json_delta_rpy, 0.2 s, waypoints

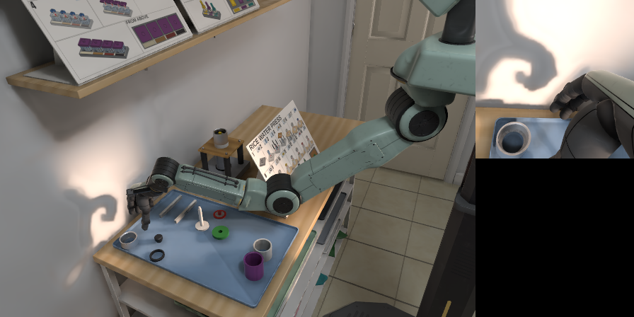R 771 389 93, 10 23 -97, 94 -35 1, 77, tips 20 8 149, 31 104 150, 8 105 150, -13 49 80. Base. Camera -70 902 877, 53 -66 -53, -80 -59 -6

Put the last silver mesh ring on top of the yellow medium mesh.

{"arm": {"position": {"x": 8.6, "y": 35.4, "z": -15.0}, "rotation": {"roll": 0.5, "pitch": 0.2, "yaw": 2.2}, "thumb": {"thumb_x": 0.1, "thumb_y": -0.3, "thumb_z": 0.0}, "index": {"index_x": 0.0, "index_y": 0.2, "index_z": 0.0}, "middle": {"middle_x": 0.0, "middle_y": 0.1, "middle_z": 0.5}, "ring": {"ring_x": 0.0, "ring_y": 0.1, "ring_z": 0.0}}, "base": {"forward": -0.1, "left": 0.0, "turn_left": 0.0}}
